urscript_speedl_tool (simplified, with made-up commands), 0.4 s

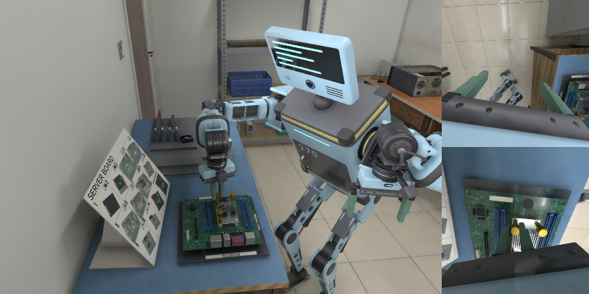R -17 655 855, 0 100 0, 90 0 43, 17. L 387 526 602, 1 100 0, -99 1 17, 110. Base. Camera 751, 0 48 88, 100 1 0

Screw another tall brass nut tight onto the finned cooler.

right: speedl(in_tool([0.000, -0.001, 0.003, 0.00, 0.00, 0.00]), a=5)
right: rq_move(182)
left: speedl(in_tool([0.000, 0.000, 0.000, 0.00, 0.00, 0.00]), a=5)
left: rq_move(0)
set_base([0.000, 0.000, 0.000])
